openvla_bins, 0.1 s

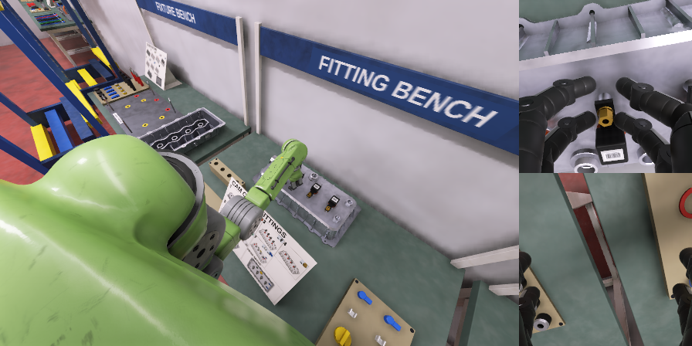R 461 613 338, 0 60 80, -45 -71 54, 126, tips 18 -74 147, 18 74 147, -18 74 147, -18 -74 147. L 152 48 848, 10 51 86, -55 -69 47, 17, tips 18 16 147, 18 -16 147, -18 -17 147, -18 16 146. Base. Head 38 53. Camera 806, 0 -60 -80

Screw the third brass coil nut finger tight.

128 128 128 128 128 128 255 128 128 128 128 128 128 128 128 128 128 128 128 130 129 127 123 104 89 34 128 128 128 128 128 128 128 128 128 128 128 128 128 128 128 128 128
